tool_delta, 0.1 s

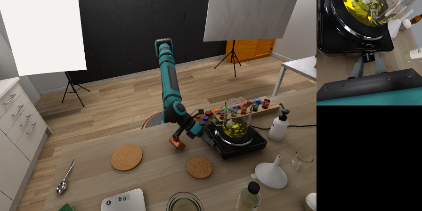R 174 654 558, 68 65 -33, 18 -59 -79, 31. Base. Camera 1603, -7 59 81, 99 12 0

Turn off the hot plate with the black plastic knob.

R500500500500500500469 B500500500
